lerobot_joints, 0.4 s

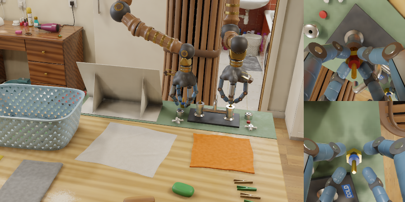R joints 17 46 -112 87 44 -73 -43, 442 86 35, 0 0 -100, -63 78 0, 49, tips 0 -34 179, 35 0 179, 0 35 179, -35 0 179. L joints -7 -2 19 106 1 -104 169, 505 340 122, -1 0 -100, 100 2 -1, 22, tips 0 20 178, 22 0 178, 0 -21 179, -22 0 178. Torso joints 619. Base. Camera 2168 462 899, -85 -27 -44, -32 95 2
{"right_j1.pos": 17.4, "right_j2.pos": 45.5, "right_j3.pos": -111.9, "right_j4.pos": 87.1, "right_j5.pos": 44.0, "right_j6.pos": -72.5, "right_j7.pos": -42.9, "right_grip.pos": 25, "right_thumb_x.pos": 0.0, "right_thumb_y.pos": -33.6, "right_thumb_z.pos": 179.2, "right_index_x.pos": 35.4, "right_index_y.pos": -0.3, "right_index_z.pos": 178.9, "right_middle_x.pos": -0.1, "right_middle_y.pos": 35.3, "right_middle_z.pos": 178.9, "right_ring_x.pos": -35.4, "right_ring_y.pos": -0.1, "right_ring_z.pos": 178.8, "left_j1.pos": -7.0, "left_j2.pos": -2.4, "left_j3.pos": 19.5, "left_j4.pos": 106.1, "left_j5.pos": 1.0, "left_j6.pos": -104.0, "left_j7.pos": 168.6, "left_grip.pos": 11, "left_thumb_x.pos": 0.0, "left_thumb_y.pos": 20.3, "left_thumb_z.pos": 177.8, "left_index_x.pos": 22.4, "left_index_y.pos": -0.2, "left_index_z.pos": 178.1, "left_middle_x.pos": 0.3, "left_middle_y.pos": -21.0, "left_middle_z.pos": 178.8, "left_ring_x.pos": -21.9, "left_ring_y.pos": -0.3, "left_ring_z.pos": 178.4, "t1.pos": 618.7, "forward.pos": 0.0, "left.pos": 0.0, "turn_left.pos": 0.0}

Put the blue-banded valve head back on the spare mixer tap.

{"right_j1.pos": 17.2, "right_j2.pos": 44.9, "right_j3.pos": -112.1, "right_j4.pos": 85.8, "right_j5.pos": 43.4, "right_j6.pos": -71.4, "right_j7.pos": -43.3, "right_grip.pos": 17, "right_thumb_x.pos": 0.0, "right_thumb_y.pos": -23.4, "right_thumb_z.pos": 179.2, "right_index_x.pos": 27.3, "right_index_y.pos": -0.3, "right_index_z.pos": 179.0, "right_middle_x.pos": -0.1, "right_middle_y.pos": 27.3, "right_middle_z.pos": 178.9, "right_ring_x.pos": -27.4, "right_ring_y.pos": -0.1, "right_ring_z.pos": 178.9, "left_j1.pos": -7.0, "left_j2.pos": -2.6, "left_j3.pos": 19.4, "left_j4.pos": 105.4, "left_j5.pos": 1.0, "left_j6.pos": -103.0, "left_j7.pos": 168.7, "left_grip.pos": 4, "left_thumb_x.pos": 0.0, "left_thumb_y.pos": 4.0, "left_thumb_z.pos": 168.5, "left_index_x.pos": -0.6, "left_index_y.pos": 0.1, "left_index_z.pos": 165.1, "left_middle_x.pos": -5.7, "left_middle_y.pos": 4.9, "left_middle_z.pos": 162.8, "left_ring_x.pos": 4.1, "left_ring_y.pos": -5.1, "left_ring_z.pos": 162.4, "t1.pos": 618.7, "forward.pos": 0.0, "left.pos": 0.1, "turn_left.pos": 0.0}
